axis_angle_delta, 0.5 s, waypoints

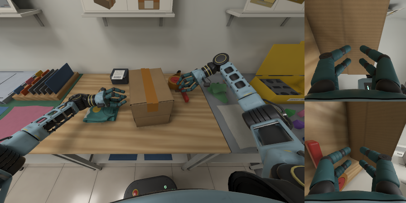R 555 -246 123, 1 79 -61, -1 61 79, 20, tips 18 -18 130, 19 18 131, -19 17 131, -19 -18 131. L 525 84 121, 2 -100 0, 0 0 100, 19, tips 18 18 131, 19 -18 131, -19 -18 131, -19 18 131. Base. Head -9 49. Camera 131 -12 514, 65 -10 -75, -15 -99 0

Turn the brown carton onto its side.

right position: -1.5 3.5 0.2; rotation: 1.00 0.02 0.04 23.4; gripper: 2.0; thumb: 0.0 0.0 0.0; index: 0.0 0.0 0.0; middle: 0.0 0.0 0.0; ring: 0.0 0.0 0.0
left position: 0.0 0.0 0.0; gripper: 1.9; index: 0.0 0.0 0.0; middle: 0.0 0.1 0.0; ring: 0.0 0.0 0.0
base: 0.0 0.0 0.0
